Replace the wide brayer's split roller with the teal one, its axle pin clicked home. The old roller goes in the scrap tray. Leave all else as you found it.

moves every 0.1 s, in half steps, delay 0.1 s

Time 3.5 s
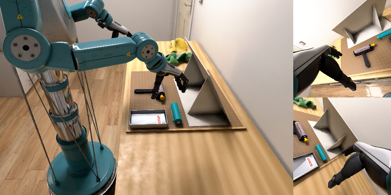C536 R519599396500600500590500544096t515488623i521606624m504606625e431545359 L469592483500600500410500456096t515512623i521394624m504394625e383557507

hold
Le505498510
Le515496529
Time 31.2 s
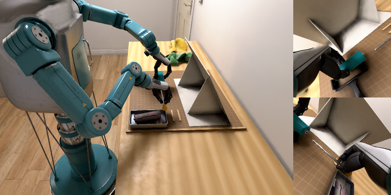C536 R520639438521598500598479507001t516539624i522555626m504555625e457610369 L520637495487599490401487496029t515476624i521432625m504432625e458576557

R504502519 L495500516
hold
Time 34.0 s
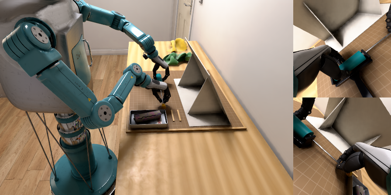C536 R520647449521598498598479506001t516539624i522555626m504555625e456613381 L519646499487598488401487499029t516476624i521433625m504432625e454579559

R500500512
R501500510
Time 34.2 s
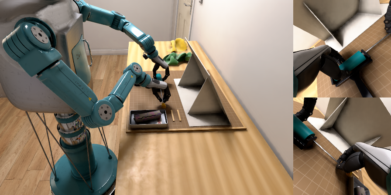C536 R520647450521598498598479506001t516539624i522555626m504555625e457613382 L519646499487598488401487499029t516476624i521433625m504432625e454579559

R500500507
hold
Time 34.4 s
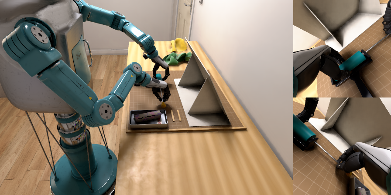C536 R520647451522598498598479506001t516539624i522555626m504555625e457613383 L519646499487598488401487499029t516476624i521433625m504432625e454579559

hold
hold
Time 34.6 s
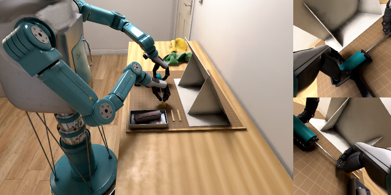C536 R520647452522598498598479506001t516539624i522555626m504555625e457613383 L519646499487598488401487499029t516476624i521433625m504432625e454579559

R500500507
R499500516
R499500531 L500502500t500479494i501513496m499507498
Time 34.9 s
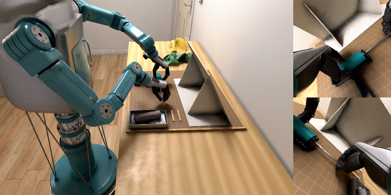C536 R520647452522598498598479505001t516539624i522555626m504555625e457613384 L519646499487598488401487499029t516476624i521433625m504432625e454579559

R499500542
R500500540e509492537
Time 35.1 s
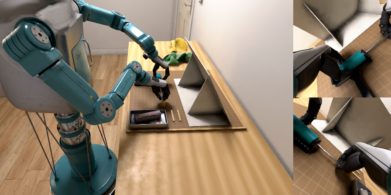C536 R520647454522598498598479505001t516539624i522555626m504555625e457613387 L519646499487598488401487499029t516476624i521433625m504432625e454579559

R500498533
R500498519
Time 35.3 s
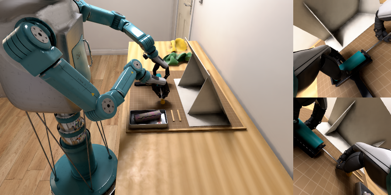C536 R519647459521598498598479506001t516539624i522555626m504555625e458612391 L519646499487598488401487499029t516476624i522433625m503432625e454579559

hold
hold
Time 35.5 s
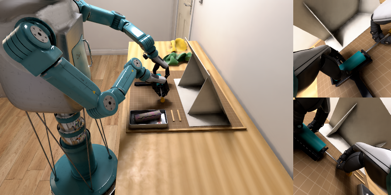C536 R519647462521598498598479506001t516539624i522555626m504555625e458611393 L519646499487598489401487499029t516476624i522433625m503432625e454579559

hold
Rt501506498i500497499m500498499
R502502501t499500500i500499500m500499500
Rt500499500i500501500m500501500
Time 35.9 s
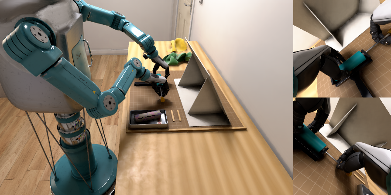C536 R519647462522598498598479506001t516539624i522555626m504555625e458611393 L519646499487598489401487499029t516476624i522433625m503432625e454579559

Rt500499500i500502500m500502500
R499500502t500498500i500503500m500503500
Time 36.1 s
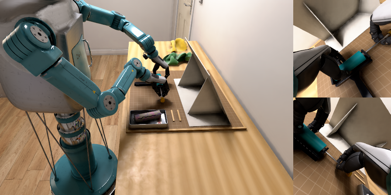C536 R519647462522598498598479506003t516537625i522556626m504556626e458611393 L519646499487598489401487499029t515476624i522433625m503432625e454579559

R499498502t500498500i500503500m500503500
R500492500t500492500i500508500m500508500
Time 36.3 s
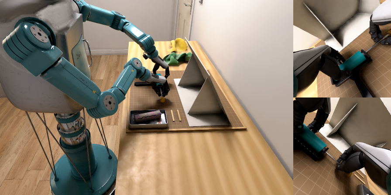C536 R519647462522598498598479505006t516536625i522557626m504557626e458611393 L519646499487598489401487499029t515476624i522433625m503432625e454579559

R499482494t500490500i499511500m500510500 L500504500
R495476478502500501500i499509500 L499506497
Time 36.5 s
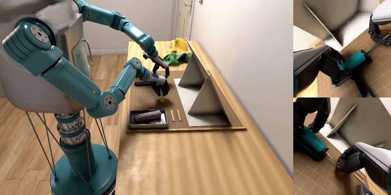C536 R519646462522598498598479506011t515534625i522560626m504560626e458611393 L519646499487598489401487499029t515476624i522433625m503432625e454579559

R490476457506500502500
R483490434509502501500 L499506497
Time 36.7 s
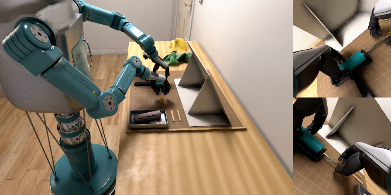C536 R519643460521598499598479505025t515527625i522567626m504567626e458611391 L519646499487598488401487499029t515476624i522433625m503432625e454579559

R480502420511502502500e477512411 L501506496
R484506433509500501500
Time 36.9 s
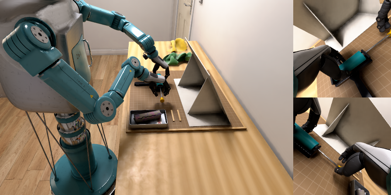C536 R517642454521598502598479504028t515526625i521569626m504568626e456613384 L519646499487598489401487499029t515476624i522433625m503432625e454579559

R491504456506500502500
R494502480
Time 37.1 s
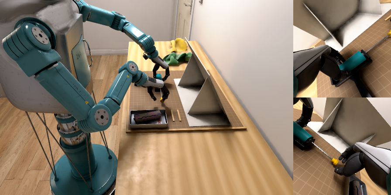C536 R515642446521598506598479503028t515526625i521569626m504568626e454614375 L519646499487598489401487499029t515476624i522433625m503432625e454579559

hold
R500502500
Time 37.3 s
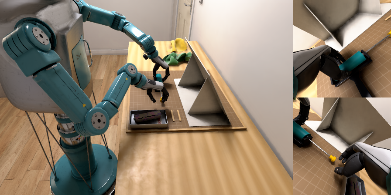C536 R514643444520598507598479503028t515526625i521569626m504568626e453614372 L519646499487598489401487499029t515476624i522433625m503432625e454579559

hold
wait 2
R501510498 Lt503472491i498516495m501509497
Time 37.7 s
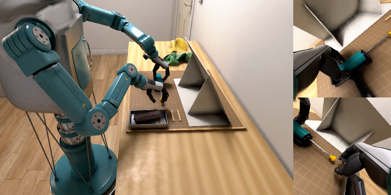C536 R514643443520598507598480503028t515526625i521569626m504568626e453614372 L519646499487598489401487499029t515476624i522433625m503432625e454579559

R501518498 Lt503471491i498517495
R500526500503502499500
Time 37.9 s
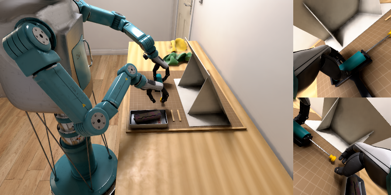C536 R514643443520598507598480503028t515526625i521569626m504568626e452614372 L519646499487598489401487499029t515476624i522433625m503432625e454579559

R500528507 Lt503471491
R500520522
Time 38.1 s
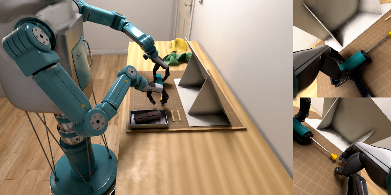C536 R514645443520598507598480503028t515526625i521569626m504568626e451615372 L519646499487598489401487499029t515476624i521433625m503432625e454579559

R502510534
R501502543i500499500
